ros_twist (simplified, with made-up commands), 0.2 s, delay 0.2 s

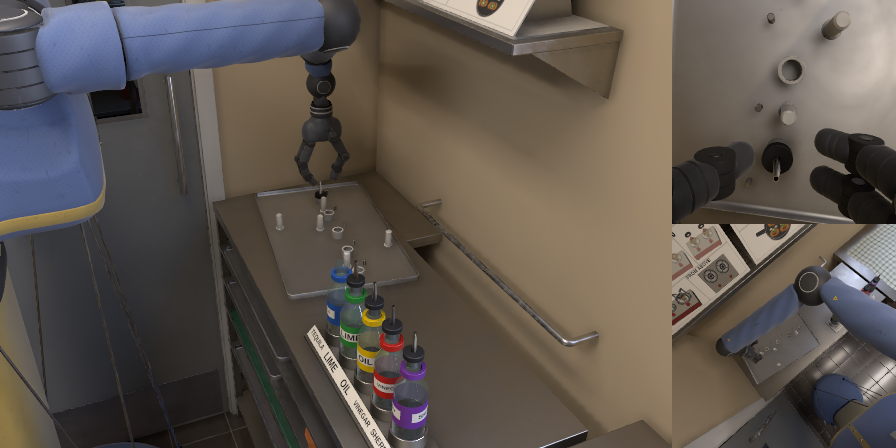R 742 249 110, 0 -1 -100, -100 1 0, 42, tips 0 -33 176, 15 32 178, -15 31 178. Base. Camera 197 -1327 919, 30 81 -50, 94 -35 0

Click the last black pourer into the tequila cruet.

twist: {linear: {x: 0.005, y: 0.025, z: -0.003}, angular: {x: 0.00, y: 0.00, z: 0.00}}
gripper: {position: 0.042}
thumb: {thumb_x: 0.000, thumb_y: 0.000, thumb_z: 0.000}
index: {index_x: 0.000, index_y: 0.000, index_z: 0.000}
middle: {middle_x: 0.000, middle_y: 0.000, middle_z: 0.000}
cmd_vel: {linear: {x: 0.000, y: 0.000}, angular: {z: 0.00}}
